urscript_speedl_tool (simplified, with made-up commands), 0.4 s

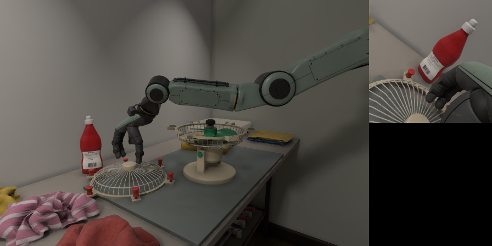R -191 246 739, -1 100 1, -80 -1 60, 74, tips 19 10 149, 31 102 150, 8 103 150, -14 49 80. Base. Camera 347, 0 17 98, 100 0 0

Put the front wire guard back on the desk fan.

speedl(in_tool([0.002, -0.007, 0.056, 0.00, 0.00, 0.00]), a=5)
rq_move(123)
set_thumb([0.000, 0.017, 0.000])
set_index([0.000, -0.018, 0.000])
set_middle([0.000, -0.018, 0.000])
set_ring([0.000, 0.000, 0.000])
set_base([0.000, 0.000, 0.000])
